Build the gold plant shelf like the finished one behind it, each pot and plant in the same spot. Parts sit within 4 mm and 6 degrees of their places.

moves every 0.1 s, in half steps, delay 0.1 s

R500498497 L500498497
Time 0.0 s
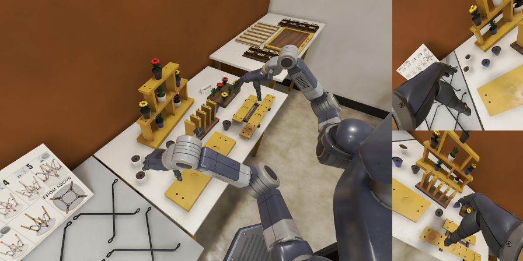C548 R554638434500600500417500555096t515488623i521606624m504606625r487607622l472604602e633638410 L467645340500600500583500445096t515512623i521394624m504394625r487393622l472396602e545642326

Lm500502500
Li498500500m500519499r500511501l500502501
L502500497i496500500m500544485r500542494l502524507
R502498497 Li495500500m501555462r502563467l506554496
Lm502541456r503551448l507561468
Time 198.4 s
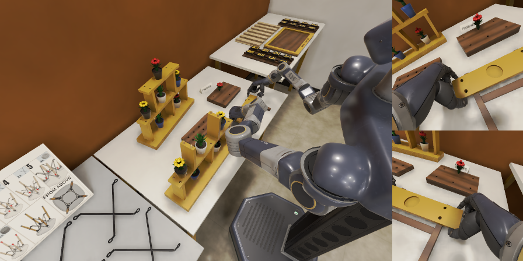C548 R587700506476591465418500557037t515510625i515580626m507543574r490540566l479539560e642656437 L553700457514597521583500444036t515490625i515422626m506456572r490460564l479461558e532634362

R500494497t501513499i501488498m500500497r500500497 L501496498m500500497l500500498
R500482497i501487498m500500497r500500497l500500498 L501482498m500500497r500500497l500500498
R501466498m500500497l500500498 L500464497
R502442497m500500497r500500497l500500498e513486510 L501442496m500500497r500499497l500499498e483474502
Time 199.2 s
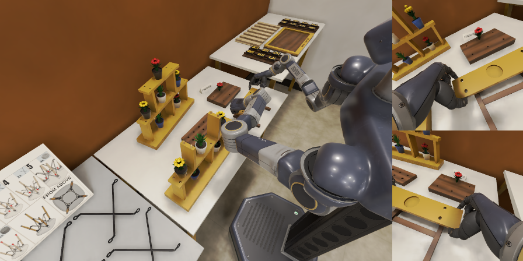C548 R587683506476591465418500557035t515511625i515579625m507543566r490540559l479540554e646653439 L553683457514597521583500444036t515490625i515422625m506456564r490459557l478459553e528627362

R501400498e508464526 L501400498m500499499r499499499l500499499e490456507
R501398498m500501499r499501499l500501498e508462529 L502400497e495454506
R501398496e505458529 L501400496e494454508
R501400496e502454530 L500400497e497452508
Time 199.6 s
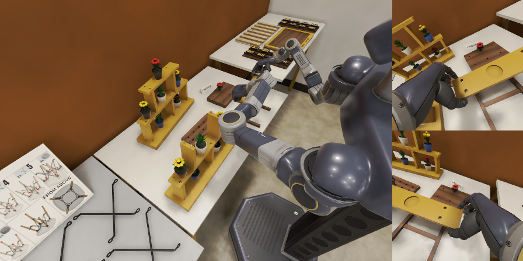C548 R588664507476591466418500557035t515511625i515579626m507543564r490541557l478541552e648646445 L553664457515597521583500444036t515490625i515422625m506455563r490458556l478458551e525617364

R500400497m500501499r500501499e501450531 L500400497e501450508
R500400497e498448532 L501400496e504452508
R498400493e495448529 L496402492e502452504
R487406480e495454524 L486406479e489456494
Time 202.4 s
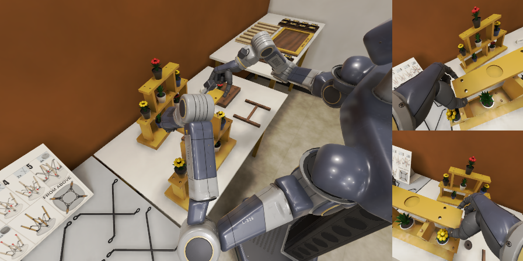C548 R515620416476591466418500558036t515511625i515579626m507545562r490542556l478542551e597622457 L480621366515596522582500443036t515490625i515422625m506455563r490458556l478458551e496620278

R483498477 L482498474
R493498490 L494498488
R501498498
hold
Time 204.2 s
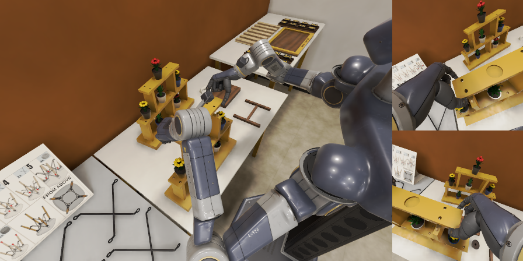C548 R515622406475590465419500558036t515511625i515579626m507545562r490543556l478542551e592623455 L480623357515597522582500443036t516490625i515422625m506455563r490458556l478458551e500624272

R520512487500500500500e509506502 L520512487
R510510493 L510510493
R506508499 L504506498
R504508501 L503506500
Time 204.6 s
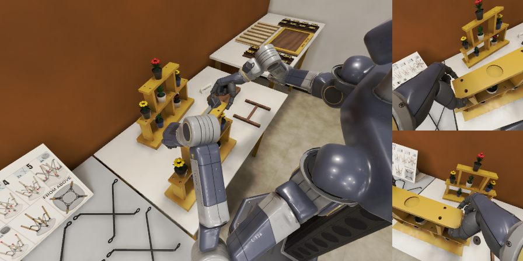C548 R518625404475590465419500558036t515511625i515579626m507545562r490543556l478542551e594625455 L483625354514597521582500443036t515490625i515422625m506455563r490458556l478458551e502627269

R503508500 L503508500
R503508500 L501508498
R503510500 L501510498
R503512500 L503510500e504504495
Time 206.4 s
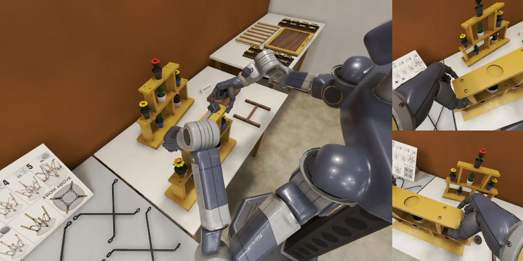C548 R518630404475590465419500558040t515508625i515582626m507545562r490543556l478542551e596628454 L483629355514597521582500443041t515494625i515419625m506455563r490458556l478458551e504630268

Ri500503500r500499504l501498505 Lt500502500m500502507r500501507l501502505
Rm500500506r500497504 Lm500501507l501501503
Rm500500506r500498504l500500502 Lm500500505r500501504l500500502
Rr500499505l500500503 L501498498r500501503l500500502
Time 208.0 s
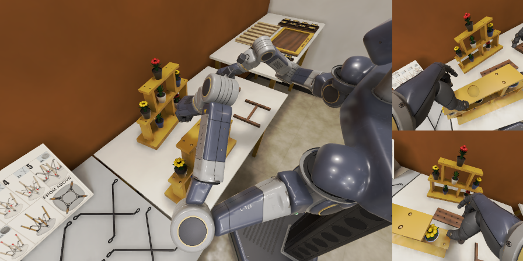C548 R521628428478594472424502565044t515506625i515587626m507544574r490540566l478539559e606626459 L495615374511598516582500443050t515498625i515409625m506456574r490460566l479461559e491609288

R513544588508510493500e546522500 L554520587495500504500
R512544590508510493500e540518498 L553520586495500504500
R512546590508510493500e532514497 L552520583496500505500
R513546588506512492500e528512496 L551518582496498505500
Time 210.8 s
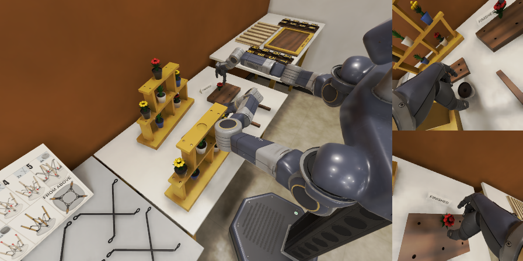C548 R534678526500600500455500589044t515506625i515587626m507544574r490540566l478539559e612630458 L536687444500600500584500445050t515498625i515409625m506456574r490460566l479461559e522623360

hold
hold
R500496493 L498498496
hold
hold
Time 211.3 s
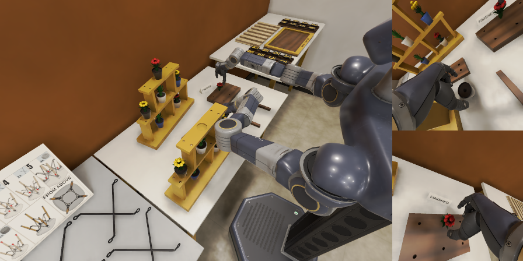C548 R533678526500600500455500589044t515506625i515587626m507544574r490540566l478539559e612630458 L536687444500600500584500445050t515498625i515409625m506456574r490460566l479461559e522623360

R500498497
hold
Lt500497500i500503500
L501512496t500496500i500505500
L501530496t500496500
L501540496t500496500i500505500
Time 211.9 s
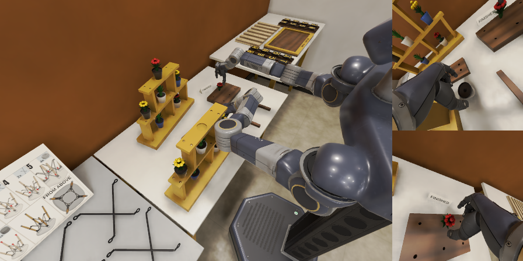C548 R533678526500600500455500589044t515506625i515587626m507544574r490540566l478539559e612630458 L536687444500600500584500445048t515496625i515410625m506456574r490460566l479461559e522624360

L501538496t500496500i500505500
L500528497t500496500i500505500
L500520497t500497500i500505500e506502502
Lt500497500i500505500
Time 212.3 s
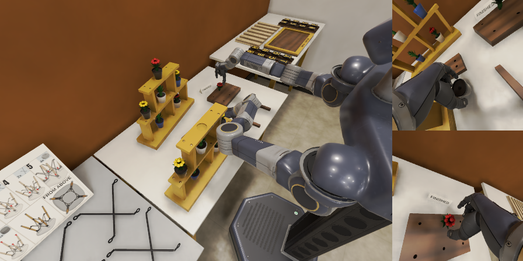C548 R533678526500600500455500589044t515506625i515587626m507544574r490540566l478539559e612630458 L536696444500600500584500445039t515491625i515417625m506456574r490460566l479461559e524628359

L501500498t500497500i500505500
Lt500496500i500505500
Lt500496500i500505500
Lt500496500i500505500
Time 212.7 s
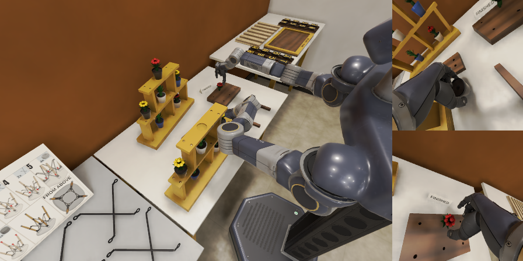C548 R533678526500600500455500589044t515506625i515587626m507544574r490540566l478539559e612630458 L536698444500600500584500445032t515487625i516424626m506456574r490460566l479461559e524627360

Lt500496500i500505500
Lt500496500i500505500
Li500503499
Lt500492499i500507498m500500498r500499498l500500498
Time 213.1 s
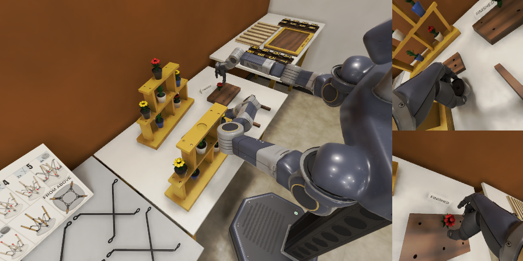C548 R533678526500600500455500589044t515506625i515587626m507544574r490540566l478539559e612630458 L536697444500600500584500445027t515484625i515428626m506456574r490460566l479461559e524627360

Lt501488498i501511497m500500497r500500497
Lm500500497l501500497
Lt500488498i501512498m500500497r500500497
L500496497m500500497r500500497l501499498
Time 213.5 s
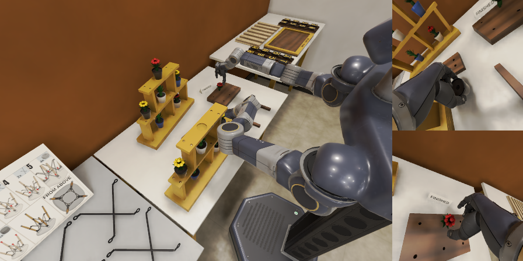C548 R533678526500600500455500589044t515506625i515587626m507544574r490540566l478539559e612630458 L536698444500600500584500445026t515483624i515429625m506456572r490460564l479461558e524627360

L500484497m500500497r500500497l500500498
L500468497
L500446497m500500497r500500497l500500498
L501424498
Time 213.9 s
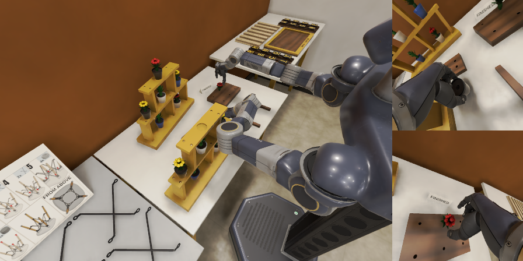C548 R533678526500600500455500589044t515506625i515587626m507544574r490540566l478539559e612630458 L536694444500600500584500445025t515483624i515429625m506456568r490460560l479460555e523626360

L501406498e485456503
L500394497m500500497r500499498l500499498e483448502
L496390495e483448499
L490392493498502499500e484450498
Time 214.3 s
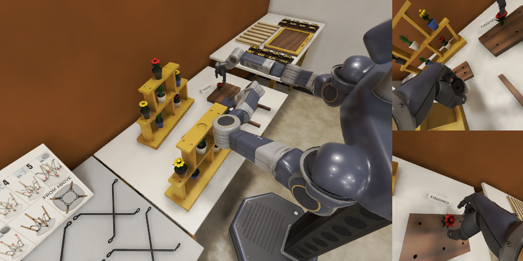C548 R533678526500600500455500589044t515506625i515587626m507544574r490540566l478539559e612630458 L536675444500600500584501445025t515483624i515429625m506456565r490460558l479460553e519617360

L471398485498506499500m500499499r499499499l500499499e474452488
L451406478500510500500e459456468
L433422469500512500500e450466454
L421434462500514500500t499488498r500498499e447476444
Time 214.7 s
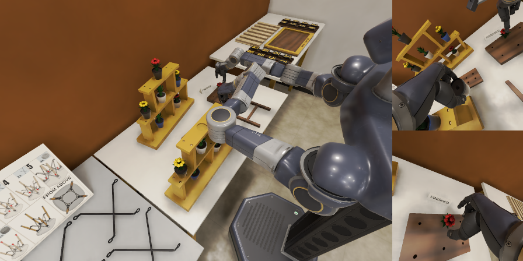C548 R533678526500600500455500589044t515506625i515587626m507544574r490540566l478539559e612630458 L530653441500600500581500441026t515483624i515429625m506455563r490459556l478458551e513607356

L418442455500516500500e446480436
L423444446500516500500e448482430
L432442435500518500500e452484421
L440440427500518500500e456484416
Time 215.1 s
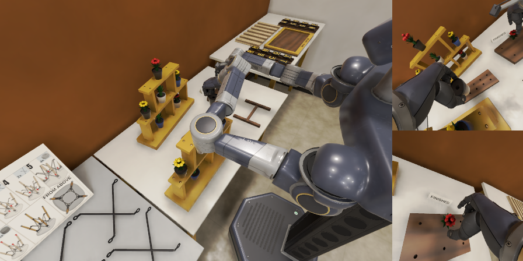C548 R533678525500600500455500589044t515506625i515587626m507544574r490540566l478539559e612630458 L512640432500600500574500433026t514483624i515428625m506455563r490457556l478458551e501602342

L450442421500518500500e463490416
L458442417500518500500e471488417
L465444410500518500500e476492413
L473444407498516499500e481492413
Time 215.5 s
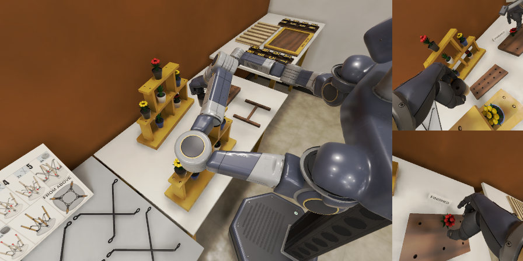C548 R533678526500600500455500589044t515506625i515587626m507544574r490540566l478539559e612630458 L501627415500600500564500423026t514483624i515428625m506455563r490457556l478458551e493599323

L485444405498516499500e488494417
L496446404500516500500e494496422
L504450400500516500500e498500420
L508454400498514499500e503498424
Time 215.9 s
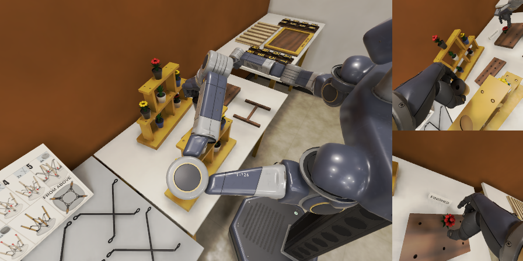C548 R533678526500600500455500589044t515506625i515587626m507544574r490540566l478539559e612630458 L497615395500600500553501415026t514483624i515428625m506455563r490457556l478458551e490597304

L508474418498512499500
L508496440498508499500
R501498498 L504512468500504497500
L503520490
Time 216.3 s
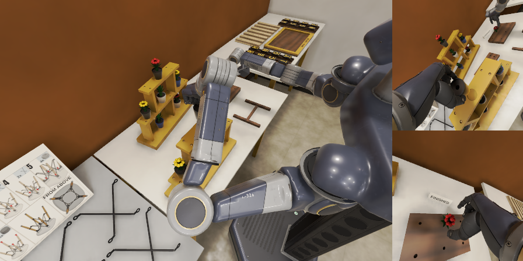C548 R533678525500600500455500589044t515506625i515587626m507544574r490540566l478539559e612630458 L498610377499600500546500411026t514483624i515428625m506455563r490457556l478458551e491599289

L501516498
hold
hold
hold
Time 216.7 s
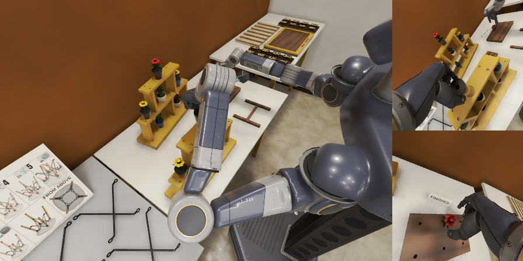C548 R533678526500600500455500589044t515506625i515587626m507544574r490540566l478539559e612630458 L498613376500600500545500411026t514483624i515428625m506455563r490457556l478458551e491602288

L506514499
L508528499
L506532499
L501528498
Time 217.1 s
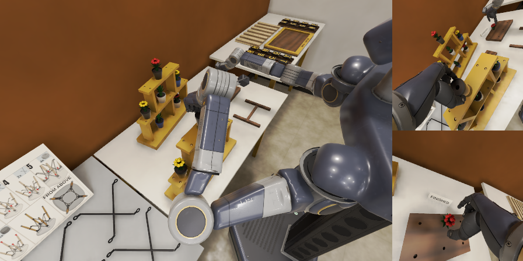C548 R533678525500600500455500589044t515506625i515587626m507544574r490540566l478539559e612630458 L499617376501600500545500411026t514483624i515428625m506455563r490457556l478458551e491604287

L502522497
L502514497e502502494
Le501498496
hold
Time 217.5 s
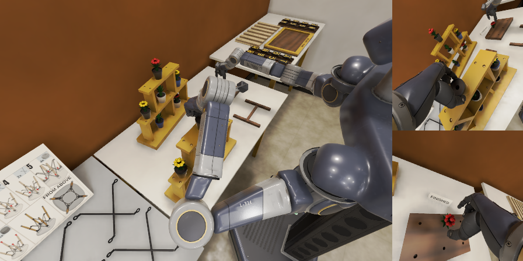C548 R533678525500600500455500589044t515506625i515587626m507544574r490540566l478539559e612630458 L499621376500600500545500411026t514483624i515429625m506455563r490457556l478458551e491607286

hold
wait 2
R501514498504502501500t500504500i500496500
R500530500506502502500
R500538500504500501500i500496500
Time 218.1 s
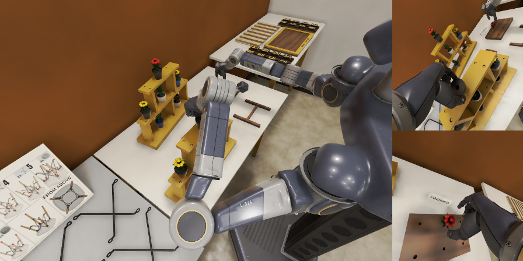C548 R533679526499600501455499590043t515507625i515587626m507544574r490540566l478539559e612631458 L499621376501600500545500411026t514483624i515429625m506455563r490457556l478458551e491607286

R501536498t500503500i500496500
R501526498502500501500t500503500i500496500
R501516498t500503500i500496500
R500506497t500503500i500495500
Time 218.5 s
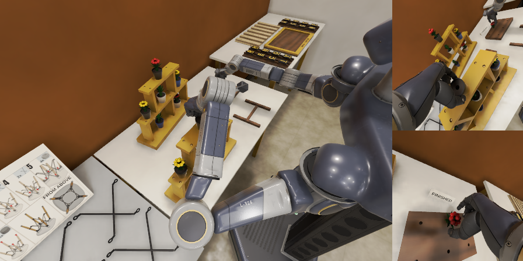C548 R533687526499600503456497590036t515511625i515581626m507544574r490540566l478539559e611634456 L499621376501600500545500411026t514483624i515429625m506455563r490457556l478458551e491607286

Rt500503500i500495500 Lt501489498
R501498498t500504500i500494500
Rt500504500i500494500
Ri501496499
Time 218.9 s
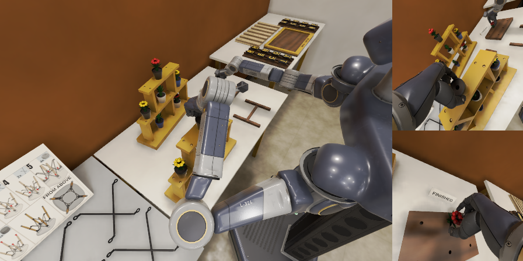C548 R533688526499600503456496590031t515514625i515576626m507544574r490540566l478539559e611635456 L499621376501600500545500411026t514483624i515429625m506455563r490457556l478458551e491607286

Rt501505499i501494499m500500497r500500497l501500498
hold
Rt501507499i501493499m500500497r500500497l501500497
Ri500493499m500500497r500500497
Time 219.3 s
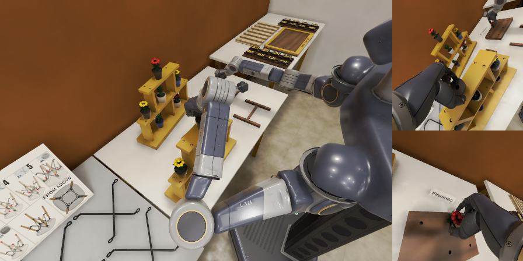C548 R533688526499600503456496590030t515514624i515575625m507544572r490540564l479539558e611635456 L499621376501600500545500411026t514483624i515429625m506455563r490457556l478458551e491607286

Rm500500497l500500498
hold
Ri501493499m500500497r500501498l500501498
R502496497 Lt501491499i502509498
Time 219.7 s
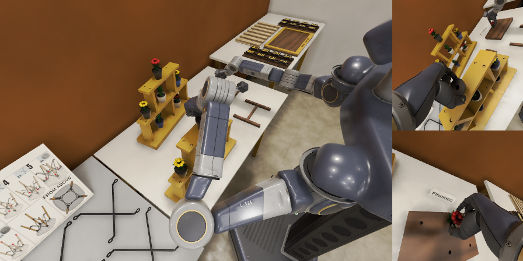C548 R533688526499600503456496590030t515514624i514575625m507544568r490540561l479539555e611635456 L499621376501600500545500411026t514483624i515429625m506455563r490457556l478458551e491607286

R502484497 Lt500497500i500503500
R501466498 Lt500501500i500499500
R500444497e503474512 Lt500502500i500498500
R500428493500498500500 Lt500503500i500497500
